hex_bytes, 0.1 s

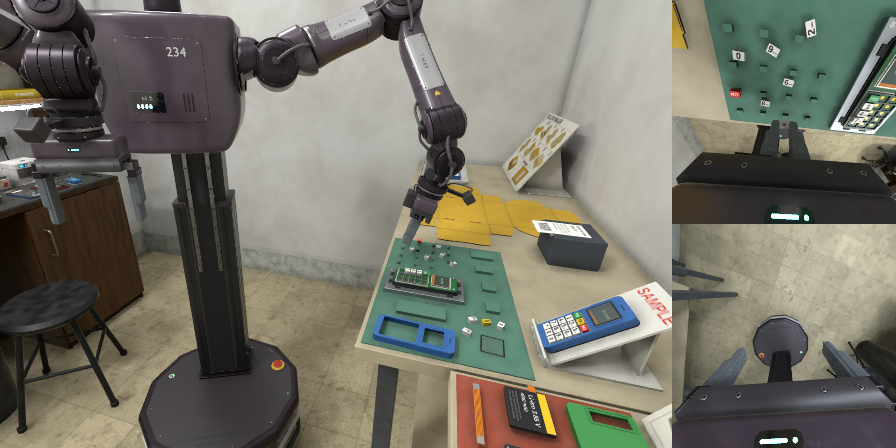R -371 218 525, 0 100 0, -99 0 -16, 110. L 182 373 781, -28 96 7, -24 0 -97, 13. Base. Camera 1276, 1 40 92, 100 -2 0

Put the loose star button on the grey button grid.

8008008008008008000007F19368058108C7826E96800800800
